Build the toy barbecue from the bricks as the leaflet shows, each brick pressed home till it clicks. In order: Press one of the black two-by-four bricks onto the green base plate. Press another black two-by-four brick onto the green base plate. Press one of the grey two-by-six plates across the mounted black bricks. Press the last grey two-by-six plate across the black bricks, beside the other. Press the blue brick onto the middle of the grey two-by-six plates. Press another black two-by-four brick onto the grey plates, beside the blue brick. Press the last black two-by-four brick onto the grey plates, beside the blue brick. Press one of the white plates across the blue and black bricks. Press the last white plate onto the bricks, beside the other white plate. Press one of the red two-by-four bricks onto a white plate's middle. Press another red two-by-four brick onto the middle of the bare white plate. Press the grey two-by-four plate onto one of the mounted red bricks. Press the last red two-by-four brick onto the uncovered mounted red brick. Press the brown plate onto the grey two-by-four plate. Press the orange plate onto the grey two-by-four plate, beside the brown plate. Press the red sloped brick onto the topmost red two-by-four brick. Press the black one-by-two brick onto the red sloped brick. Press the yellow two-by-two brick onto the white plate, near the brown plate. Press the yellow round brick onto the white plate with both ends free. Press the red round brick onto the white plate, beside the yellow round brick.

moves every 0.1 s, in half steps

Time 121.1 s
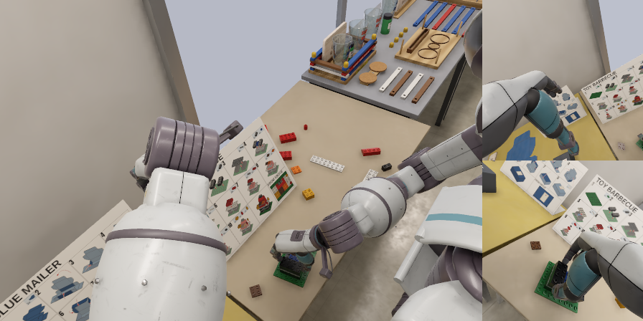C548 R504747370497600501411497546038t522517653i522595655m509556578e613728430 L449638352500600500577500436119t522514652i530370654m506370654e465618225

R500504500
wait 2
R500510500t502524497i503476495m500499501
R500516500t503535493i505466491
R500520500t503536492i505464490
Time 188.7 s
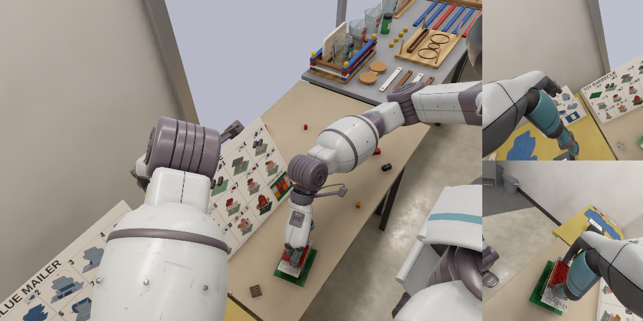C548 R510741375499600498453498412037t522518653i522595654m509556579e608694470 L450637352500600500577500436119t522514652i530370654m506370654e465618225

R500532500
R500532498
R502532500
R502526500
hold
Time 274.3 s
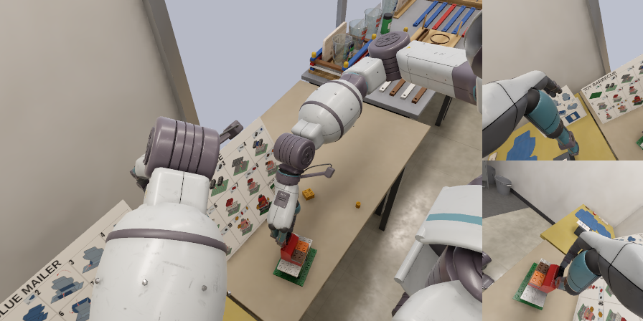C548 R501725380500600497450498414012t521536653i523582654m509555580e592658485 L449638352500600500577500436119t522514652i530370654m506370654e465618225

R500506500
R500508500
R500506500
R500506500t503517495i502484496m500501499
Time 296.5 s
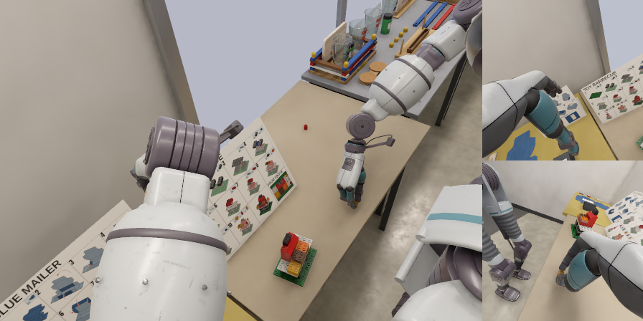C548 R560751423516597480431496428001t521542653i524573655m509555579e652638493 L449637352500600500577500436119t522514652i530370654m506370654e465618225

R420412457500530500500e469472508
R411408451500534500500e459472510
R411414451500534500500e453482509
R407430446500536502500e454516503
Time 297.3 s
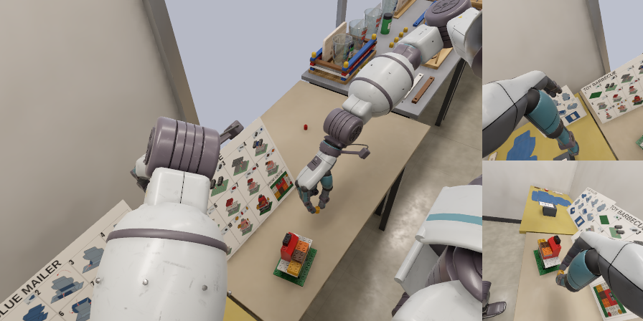C548 R524727402506596474406497467001t521542653i524573655m509555579e631644495 L450638352500600500577500436119t522514652i530370654m506370654e465618225

R415530453500534502500e427592476
R436546462500528502500e444588473
R454548473502520502500e462574474
R475548484502512502500e481556479
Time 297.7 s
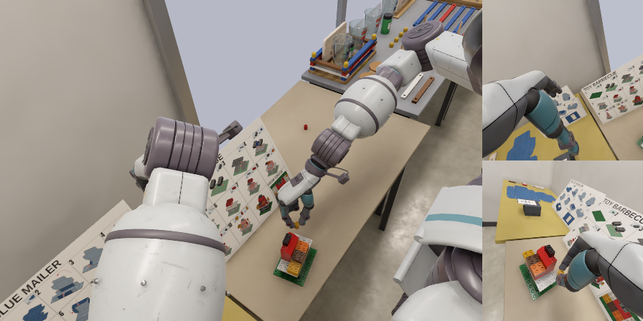C548 R509733394501596473401497485001t521542653i524573655m509555579e618659490 L449638352500600500577500436119t522514652i530370654m506370654e465618225

R490542493
R498530500
R502518500
R500508502
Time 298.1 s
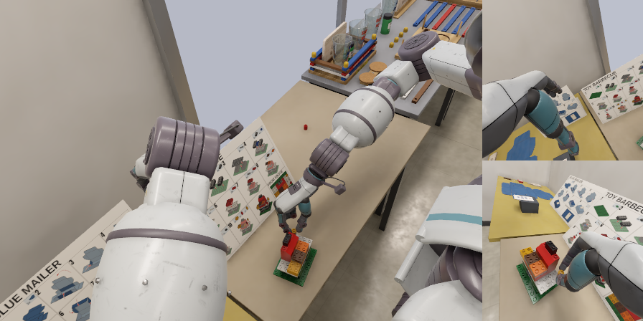C548 R508739393499597474401496487001t521542653i524573655m509555579e617664488 L449638352500600500577500436119t522514652i530370654m506370654e465618225

hold
hold
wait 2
R502502498
R502502496500500502500
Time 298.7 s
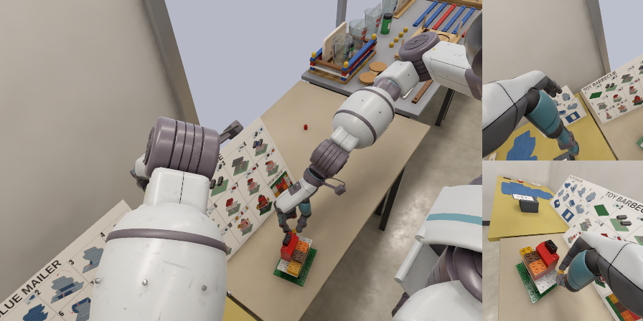C548 R508740394499597474401496487001t521542653i524573655m509555579e617665488 L449638352500600500577500436119t522514652i530370654m506370654e465618225

R502502496
hold
R500502500
R500504500
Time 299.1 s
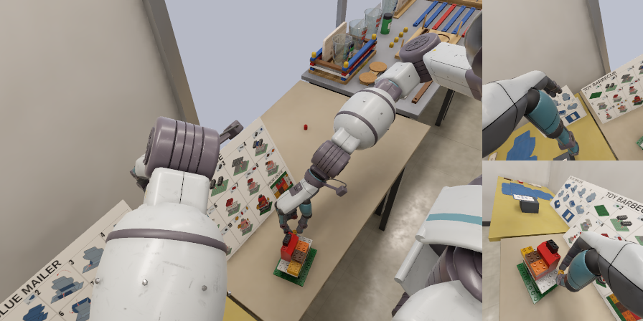C548 R508740393499597474401495487001t521542653i524573655m509555579e618666488 L449637352500600500577500436119t522514652i530370654m506370654e465618225

R500504500
R500502500
R500502500
hold
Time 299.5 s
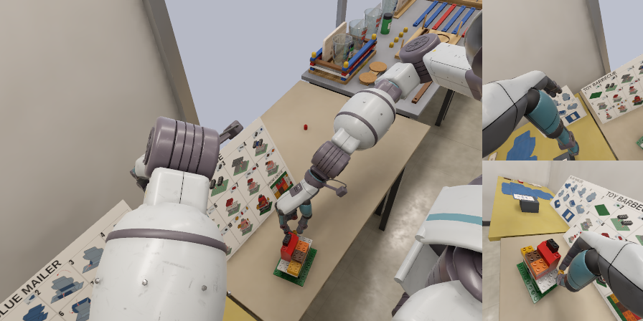C548 R508741393499597474401495487001t521542653i524573655m509555579e618666488 L449638352500600500577500436119t522514652i530370654m506370654e465618225

hold
hold
R500502500
R500504500
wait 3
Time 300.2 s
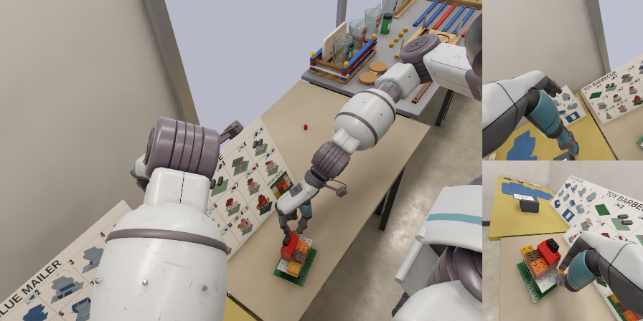C548 R508741393498596474401495487001t521542653i524573655m509555579e618666488 L449638352500600500577500436119t522514652i530370654m506370654e465618225

R498508500
R500510500
R500510500
hold
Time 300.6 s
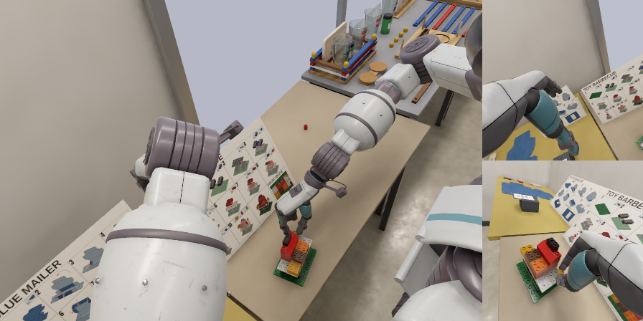C548 R508742393498596474401495487001t521542653i524572655m509555579e618667487 L449638352500600500577500436119t522514652i530370654m506370654e465618225

hold
R500502500t502507498i501493498m500501500
R500498500t500502499i500498499
R500496500t500499500i500501500m500499500
Rm500499500
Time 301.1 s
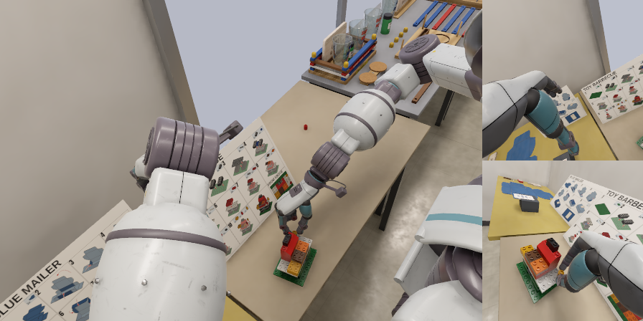C548 R508742393499597474401495487003t521540653i524574655m509555579e618666487 L449638352500600500577500436119t522514652i530370654m506370654e465618225

Rt500499500
R500496500
R502490506500498500500t500498500i499502500
R503480514500494500500t500495500i499507500m500500502
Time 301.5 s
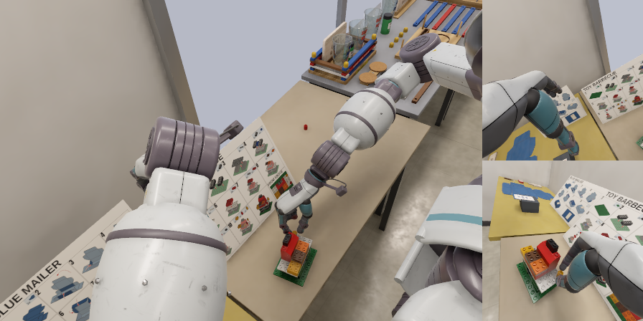C548 R508740394499597474401495486005t521539653i524575655m509554579e618666488 L449638352500600500577500436119t522514652i530370654m506370654e465618225

R506462538502486500500t500494500i499509500
R510452561502476500500i499506500m500499508e510398533
R513460579504470500500m500500506e512380533
R517480587504466500500m500500504e508386527
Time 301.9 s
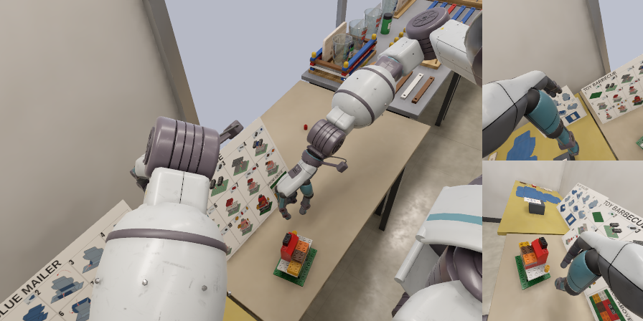C548 R510733404501597476404495473014t521534653i523582655m509554585e621649493 L449637352500600500577500436119t522514652i530370654m506370654e465618225

R517492589504466500500m500500503e507402518
R515496587502466500500m500500503e509428513
R513496585504468500500e522468505
R515500585504466500500m500500503e540522498
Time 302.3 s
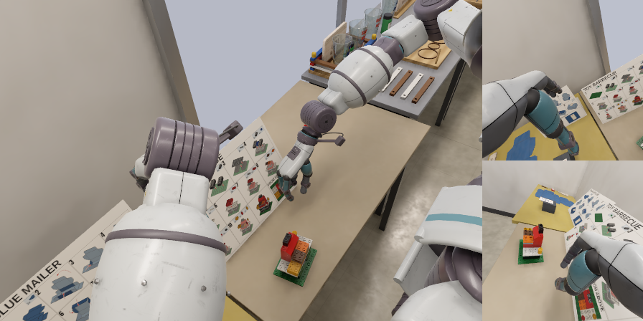C548 R514732423506598481414495449014t521534653i523582655m509554589e624635496 L449638352500600500577500436119t522514652i530370654m506370654e465618225

R518500595504462500500m500500503e553554493
R522500609504458502500
R523500620504454504500m500501502
R523502624504450504500m500501502
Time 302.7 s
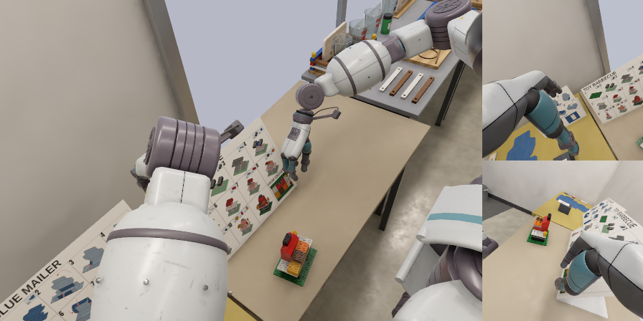C548 R519732445508599486433495426014t521533653i523582655m509554592e633643495 L450637352500600500577500436119t522514652i530370654m506370654e465618225

R523502626504450504500e492504500
R522502628506450504500e480498501
R522500630506450504500e472498500
R524502628506450504500e464502500
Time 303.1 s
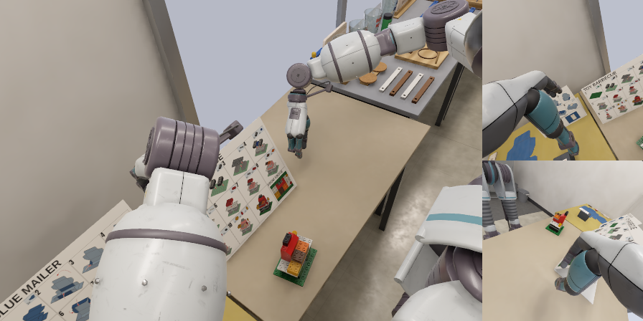C548 R523732471507599491462494408014t521533653i523582655m509554593e631644495 L449637352500600500577500436119t522514652i530370654m506370654e465618225

R524504628504450504500e458500499
R524508630504450504500e452502499
R524520630504450504500e440506496
R524536630506450504500e432512492
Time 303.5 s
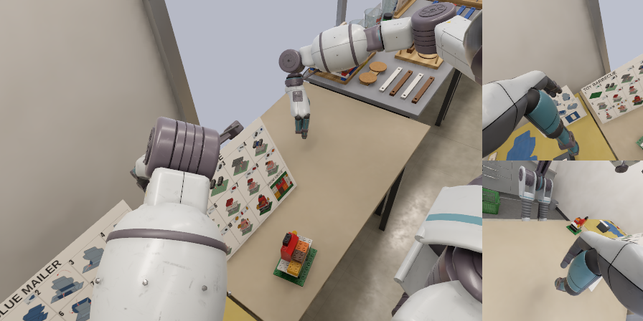C548 R528734497504600494495494400014t521533653i523582655m509554593e622645494 L449638352500600500577500436119t522514652i530370654m506370654e465618225

R522550628504450504500e419520485
R523560624504452504500e407520482
R522560609504458504500e409522479
R517550591506466502500e417522477
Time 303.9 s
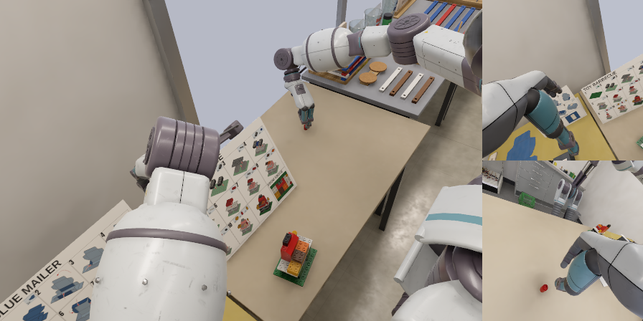C548 R533745520501600494526494404014t521533653i523582655m509554593e606650491 L449638352500600500577500436119t522514652i530370654m506370654e465618225

R511534559504478500500e439518480
R506520530504486498500e465510488
R503506514e486500495
R502500506e498496498
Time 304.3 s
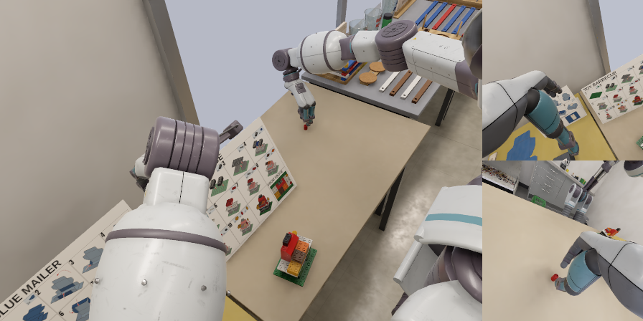C548 R534749526501600495534495406014t521533653i523582655m509554593e597653488 L449637352500600500577500436119t522514652i530370654m506370654e465618225

Re500498498
hold
hold
hold
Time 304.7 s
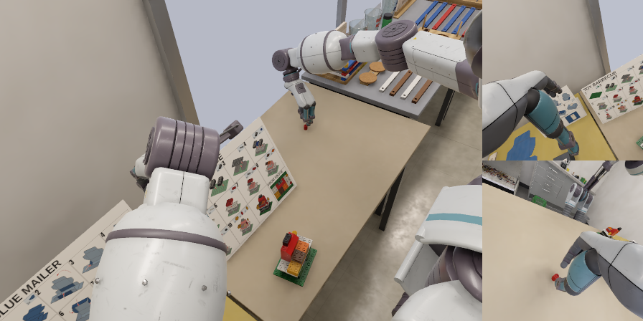C548 R534749526501600496534496406014t521533653i523582655m509554593e597653488 L449638352500600500577500436119t522514652i530370654m506370654e465618225

R500508500
R500516500
R498522500
R498524500
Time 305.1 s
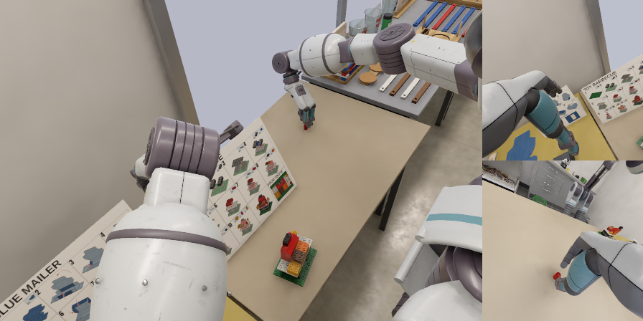C548 R534752526501600496534496406014t521533653i523582655m509554593e596654487 L449638352500600500577500436119t522514652i530370654m506370654e465618225

R498522500
R500522498t500502500i500497500
R500516500t501505500i501494500
R500512500i501494500
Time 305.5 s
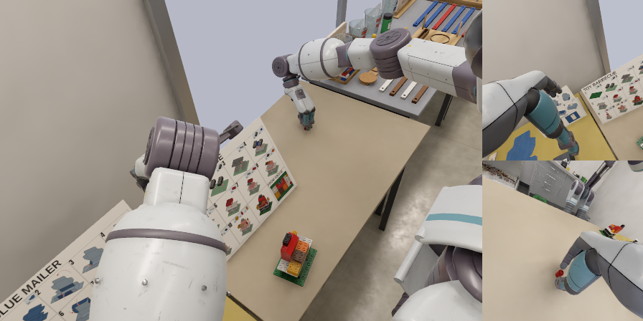C548 R534756526501600496534496406010t521536653i523579655m509555593e593657485 L449638352500600500577500436119t522514652i530370654m506370654e465618225

Rt500505500i501494500
Rt500504500i501494500
Rt500504500i501494500
Rt500504500i501494500
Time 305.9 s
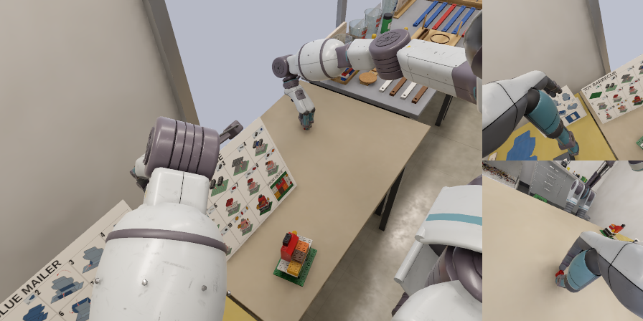C548 R534756526501600496534496406003t521540653i524573656m509555593e593658485 L449638352500600500577500436119t522514652i530370654m506370654e465618225

Rt500503499i500496498
Rt501506498i501493497m500500497
Rt501510497i501490496m500499496
R498496496
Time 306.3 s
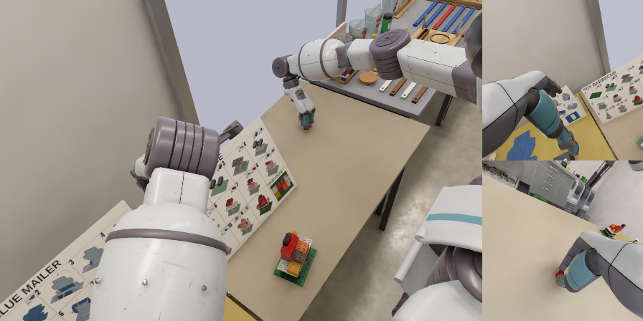C548 R534756526501600496534496406002t521541653i524572655m509554590e593658485 L449638352500600500577500436119t522514652i530370654m506370654e465618225

R499488490t501510497m500500496
R498468472m500500496
R495442446m500500496e568452532
R491424415m500500496e582442535
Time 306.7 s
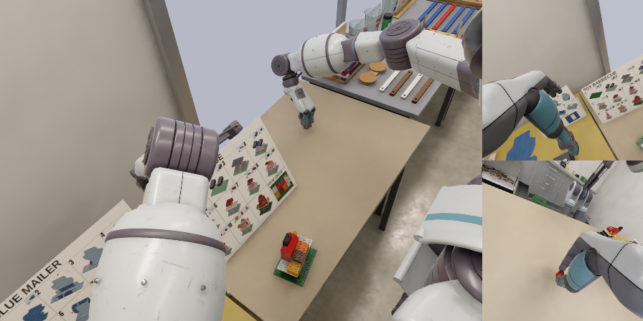C548 R533748518501600497534497406001t521541653i524572655m509554585e601653489 L449638352500600500577500436119t522514652i530370654m506370654e465618225

R491422387500502500500e580448529
R488440369498502500500m500500496e567466518
R486464363e547482511
R486488359496502500500m500500497e530496506
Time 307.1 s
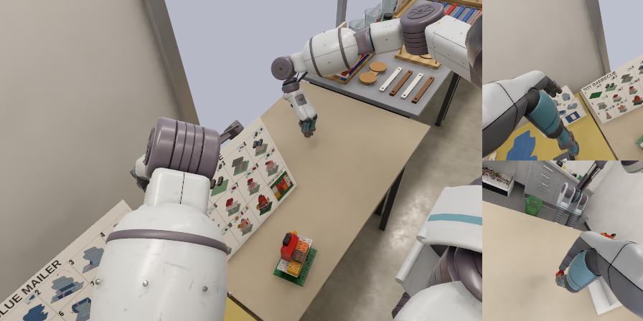C548 R530738493501600498533498406001t521541653i524572655m509554581e614644493 L450638352500600500577500436119t522514652i530370654m506370654e465618225

R484498361e518504501
R484498363m500501498e508506498
R484498361e498508498
R486500359e492510498
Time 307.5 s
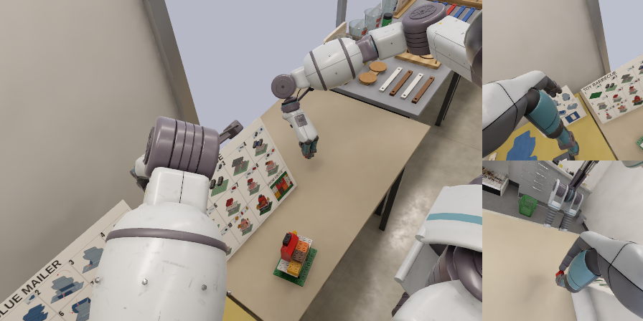C548 R527737465501600498532497405002t521541653i524572655m509555579e616645494 L449638352500600500577500436119t522514652i530370654m506370654e465618225

R486500359498502500500e484512495
R484500359e476514495
R484502359e468516492
R486504359496502500500e461518490
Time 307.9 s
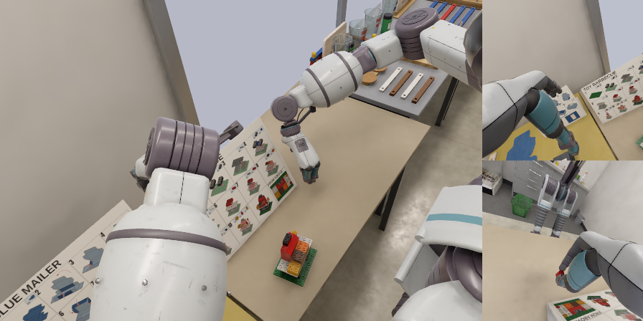C548 R524738437502600498532497405002t521541653i524572655m509555579e611647493 L449638352500600500577500436119t522514652i530370654m506370654e465618225

R484498363e457516487
R484498361498502502500e449518485
R484502359e441522480
R484500361e435522478
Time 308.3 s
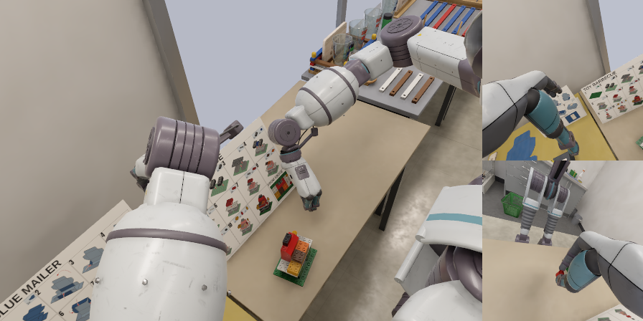C548 R521737410501600497530497405002t521541653i524572655m509555579e601651490 L449637352500600500577500436119t522514652i530370654m506370654e465618225

R486500367498502500500e431522474
R489502383e437522474
R489500409e449516477
R494500440e467512484
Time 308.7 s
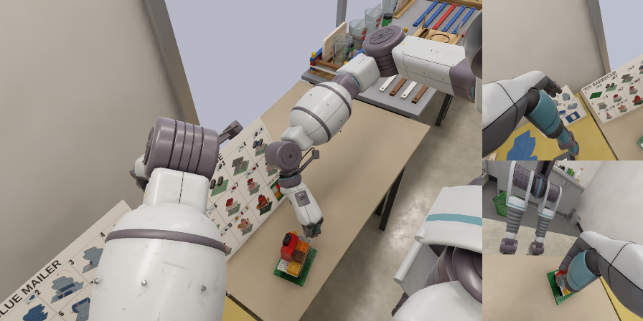C548 R519737388502600497530497405002t521541653i524572655m509555579e588654485 L449638352500600500577500436119t522514652i530370654m506370654e465618225

R498504470e485508491
R499508490
R498510500
R500512500
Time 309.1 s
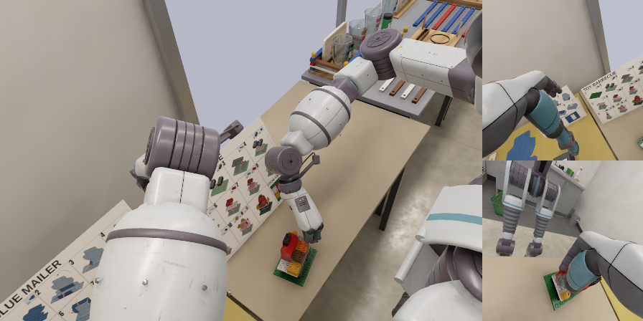C548 R519739386501600496529496405002t521541653i524572655m509555579e586655483 L449638352500600500577500436119t522514652i530370654m506370654e465618225

hold
hold
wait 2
R502504500
R502508500500500502500
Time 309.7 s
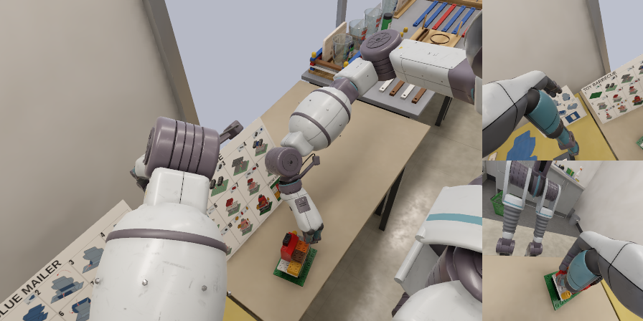C548 R519740386501600496529496405002t521541653i524572655m509555579e586656483 L449638352500600500577500436119t522514652i530370654m506370654e465618225

R502510500
R500506500
R500504500
hold
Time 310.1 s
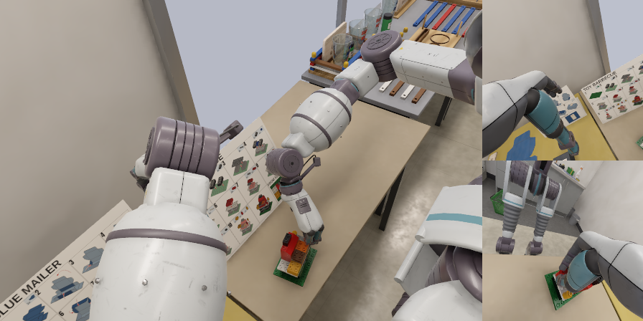C548 R519741386500600496530496405002t521541653i524572655m509555579e586657483 L449638352500600500577500436119t522514652i530370654m506370654e465618225

R500502500
hold
hold
R500502500
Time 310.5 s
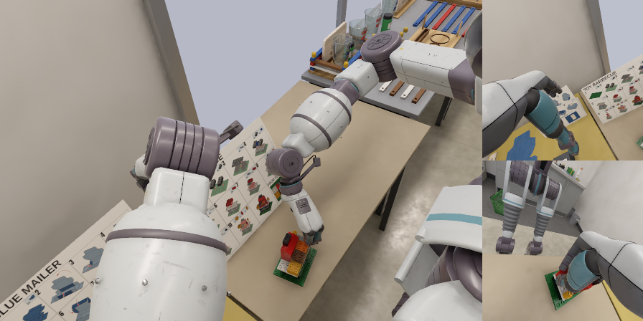C548 R519741386500600496529496405002t521541653i524572655m509555579e587657483 L449638352500600500577500436119t522514652i530370654m506370654e465618225

R500504498
hold
R500504500
R500504500
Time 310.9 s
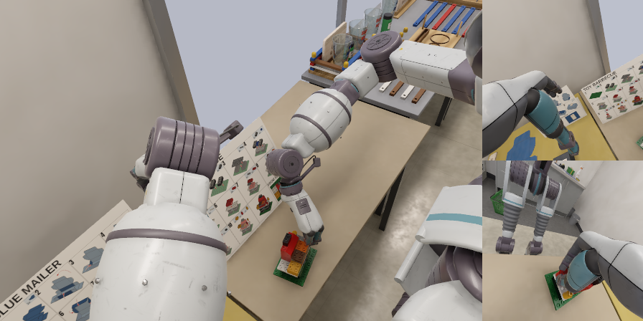C548 R519741386500600496529496405002t521541653i524572655m509555579e586657483 L449638352500600500577500436119t522514652i530370654m506370654e465618225

hold
hold
hold
R500506500
R500508500
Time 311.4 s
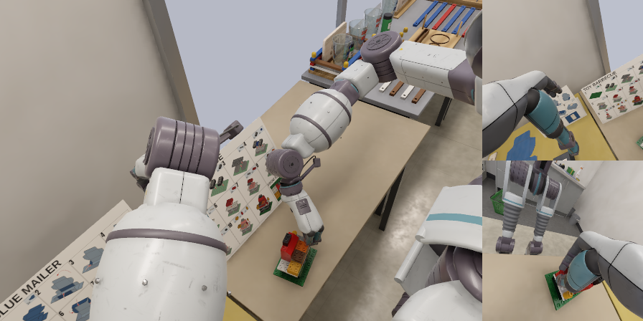C548 R519742386500600496529496405002t521541653i524572655m509555579e586657483 L449638352500600500577500436119t522514652i530370654m506370654e465618225

R500508500
hold
hold
R500500500t501505499i501495499
R500498500t500501500i500499500
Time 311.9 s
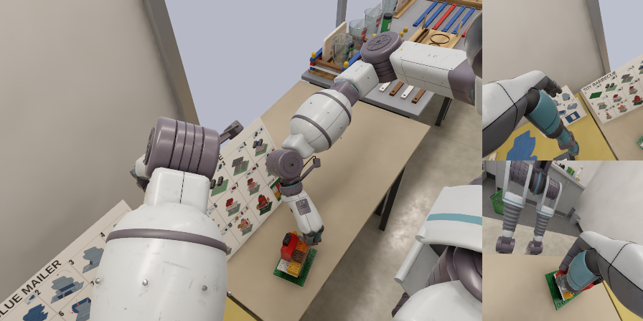C548 R519742386500600496529496405002t521541653i524572655m509555579e586658483 L449638352500600500577500436119t522514652i530370654m506370654e465618225

R500496500t500499500i500501500
hold
Rt500499500i500501500
R500498500t500499500
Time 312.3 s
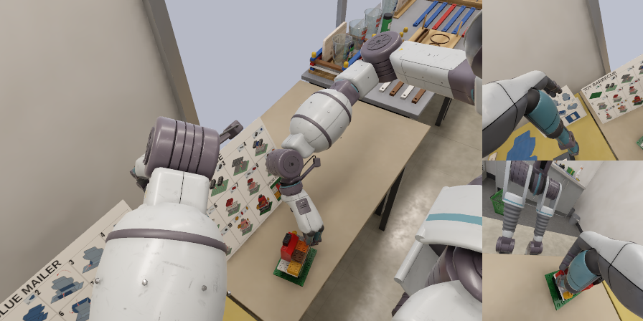C548 R519742386500600496529496405005t521539653i524574655m509555579e587657483 L449637352500600500577500436119t522514652i530370654m506370654e465618225

R500492500t500495500i499505500m500500501
R500484500t500495500i499507500m500497504
R500462502m500499509e502476508
R503440510500504500500t501501500i500501500m500499507e509462515
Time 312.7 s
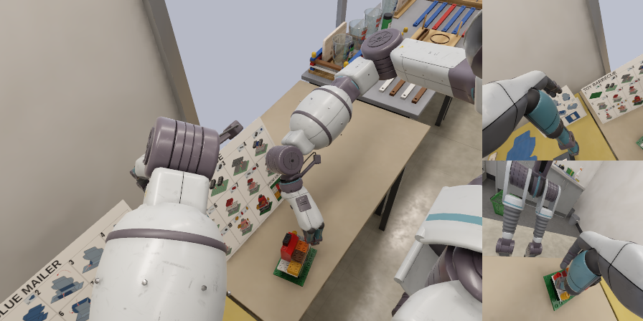C548 R519736386500600496529496404012t521534653i523580655m509553585e587656483 L449638352500600500577500436119t522514652i530370654m506370654e465618225

R506420528502510500500t501498500i500503499e531450526
R515418551502516500500t500495500i499506499m500500503e556448533
R521432579502524500500t500490500i499509500e586452537
R526454602502530500500t500489500i499511500m499500503e608460537
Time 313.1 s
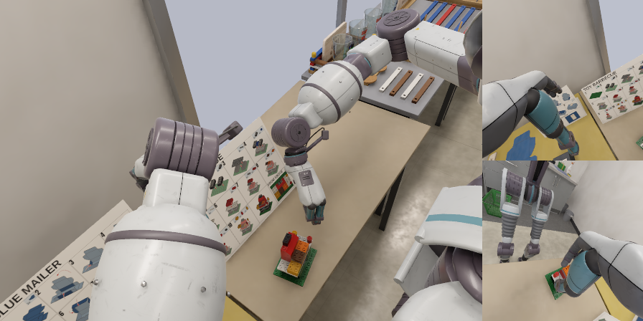C548 R522721398499600498517498401021t521528653i522587655m509553589e597645490 L449638352500600500577500436119t522514652i530370654m506370654e465618225

R529478612502534498500t500488500i499511500m499500503e616470531
R532494610502534498500t500489500i499511500e613478523
R524500596502530498500t500488500i499511500m500501503e593484516
R518500575502522500500t500488500i500511500e572486508
